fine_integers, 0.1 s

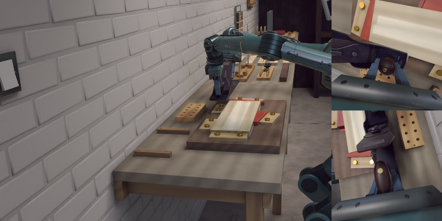R 568 -173 139, -1 43 -90, 100 0 -1, 24. L 571 58 128, -3 -25 -97, -3 97 -25, 39. Base. Camera 238 1756 523, 31 -91 -27, -95 -30 -6
56766,-17280,13882,-19748,-19698,-4361,2397,57085,5824,12756,469,-30797,3893,3880,0,0,0

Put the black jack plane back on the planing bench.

56640,-17447,14547,-19863,-19693,-4340,0,56877,6029,13371,229,-30829,3847,18,-92,-3288,0
